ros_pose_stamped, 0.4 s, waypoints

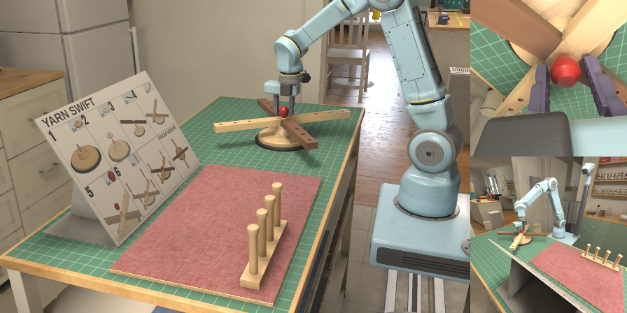R 475 -131 101, -1 0 -100, 99 -10 -1, 37. Base. Camera 152 1213 551, 32 -86 -40, -94 -34 -2
pose: {position: {x: 0.4746, y: -0.1308, z: 0.1007}, orientation: {x: -0.742, y: -0.670, z: 0.001, w: 0.003}}
gripper: {position: 0.0367}
base: {forward: 0.0000, left: 0.0000, turn_left: 0.000}

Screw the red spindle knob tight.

pose: {position: {x: 0.4794, y: -0.1391, z: 0.1007}, orientation: {x: -0.525, y: -0.851, z: -0.002, w: 0.002}}
gripper: {position: 0.0177}
base: {forward: 0.0000, left: 0.0001, turn_left: 0.000}
